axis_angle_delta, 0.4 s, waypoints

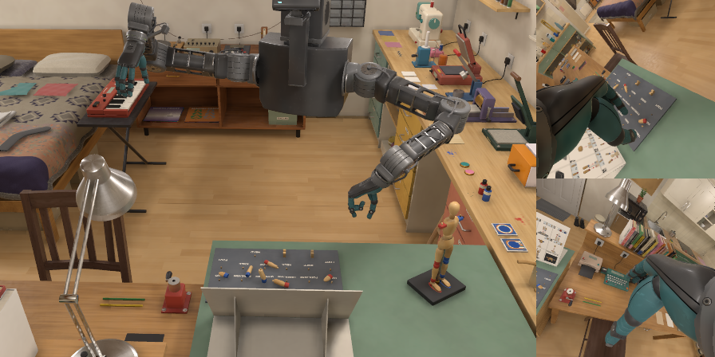R 478 -434 610, 0 0 -100, 100 0 0, 96, tips 15 -12 123, 21 106 124, 4 106 125, -13 107 122. L 483 309 265, 9 11 -99, 6 99 11, 18, tips 15 -24 124, 15 -71 126, 6 -43 74, -10 -40 66. Base. Camera 1803 394 1186, -82 -24 -52, -28 96 0

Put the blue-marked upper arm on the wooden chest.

right position: 0.0 0.0 0.0; thumb: 0.0 0.0 0.0
left position: 4.5 -13.1 -6.6; rotation: 0.10 -0.38 -0.92 20.5; gripper: 1.8; thumb: 0.0 0.0 0.0; index: 0.0 0.0 0.0; middle: 0.0 0.0 0.0; ring: 0.0 0.0 0.0
base: 0.0 0.0 0.0
